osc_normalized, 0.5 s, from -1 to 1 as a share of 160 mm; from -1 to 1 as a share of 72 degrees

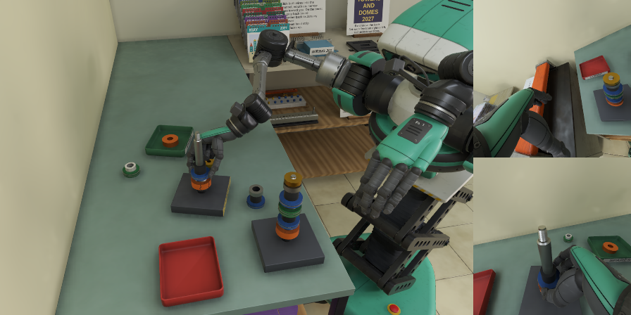R 635 -265 94, 54 30 -78, 49 -87 1, 25, tips 15 19 124, 15 75 125, 6 44 66, -10 40 59, -21 40 53. L 530 172 281, 0 0 -100, -100 0 0, 96, tips 15 12 123, 21 -106 124, 4 -106 125, -13 -107 122, -28 -104 102. Base. Camera 1006 396 691, -48 -65 -59, -80 60 -1

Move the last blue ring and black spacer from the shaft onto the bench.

[0.000, -0.001, 0.112, 0.000, 0.000, 0.000, 0.78, 0.000, 0.000, 0.000, 0.000, 0.000, 0.000, 0.000, 0.007, -0.021, -0.005, 0.010, -0.012, -0.002, 0.005, -0.006, 0.000, 0.000, 0.000, 0.000, 0.000, 0.000, -1.00, 0.000, 0.000, 0.000, 0.000, 0.000, 0.000, 0.000, 0.000, 0.000, 0.000, 0.000, 0.000, 0.000, 0.000, 0.000, 0.000, 0.000, 0.000]
